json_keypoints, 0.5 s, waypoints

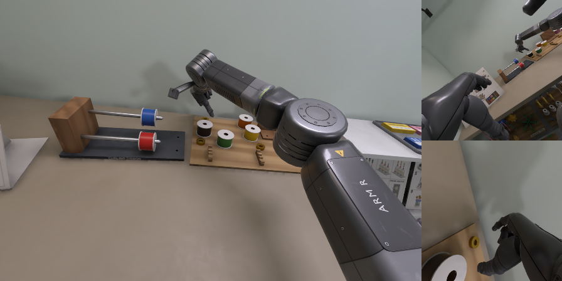R 807 -299 867, 4 -49 -87, 100 10 -1, 52, tips 15 1 125, 15 92 126, 6 43 74, -10 40 66, -21 39 59. L 200 331 1066, 45 -21 -87, -79 37 -50, 96, tips 15 12 123, 21 -106 124, 4 -106 125, -13 -107 122, -28 -104 102. Base. Head -24 20. Camera 241 -37 1172, 71 -39 -59, -39 -91 13
{"right": {"points": [802.0, -239.9, 971.3, 771.1, -302.2, 867.2, 842.4, -295.3, 866.5], "thumb": [15.0, 1.2, 124.5], "index": [14.7, 92.3, 125.5], "middle": [6.5, 43.3, 73.9], "ring": [-10.3, 40.1, 65.9], "little": [-21.3, 38.6, 59.3]}, "left": {"points": [146.1, 356.4, 1170.1, 154.7, 352.1, 1037.2, 245.8, 309.6, 1095.0], "thumb": [15.1, 12.0, 123.1], "index": [21.1, -105.7, 124.2], "middle": [4.0, -106.2, 125.3], "ring": [-12.5, -106.9, 121.5], "little": [-28.1, -104.4, 102.2]}, "base": [0.0, 0.0, 0.000], "head": [-0.421, 0.344]}

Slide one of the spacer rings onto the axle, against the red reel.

{"right": {"points": [803.0, -243.0, 965.6, 774.2, -307.2, 862.2, 844.6, -299.6, 862.1], "thumb": [15.0, 2.2, 124.5], "index": [14.7, 91.2, 125.6], "middle": [6.5, 43.3, 74.0], "ring": [-10.3, 40.0, 65.9], "little": [-20.6, 38.7, 58.5]}, "left": {"points": [146.0, 356.3, 1170.2, 154.6, 352.0, 1037.2, 245.7, 309.5, 1095.1]}, "base": [0.1, 0.0, 0.000]}
